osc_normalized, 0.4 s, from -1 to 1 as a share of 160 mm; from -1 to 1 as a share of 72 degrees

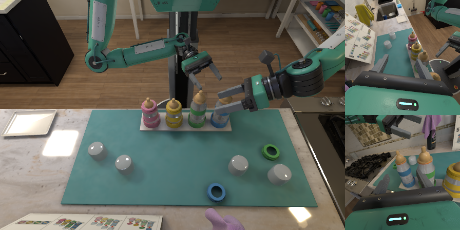R 365 93 157, 85 48 -22, 46 -88 -14, 77. L 539 99 240, -7 -86 -51, -92 25 -30, 79. Base. Camera 905 -28 668, -60 -3 -80, -1 100 -2

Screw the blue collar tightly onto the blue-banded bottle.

[0.094, 0.174, -0.170, -0.051, -0.074, -0.208, -0.40, 0.287, -0.001, -0.187, 0.195, -0.110, -0.076, -0.43, 0.000, 0.000, 0.000]
